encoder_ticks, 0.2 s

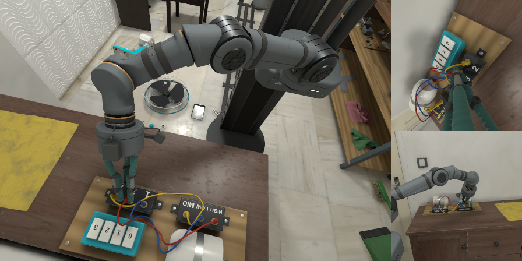R joints 3 58 67 43 19 75 -80, 638 -422 82, 60 11 -79, -22 -93 -30, 14. Torso joints 705. Camera 709 -266 594, -52 -3 -85, -20 98 9
2084,2710,2814,2532,2268,2902,1139,14,705

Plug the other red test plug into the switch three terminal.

2089,2703,2815,2532,2260,2903,1145,0,705
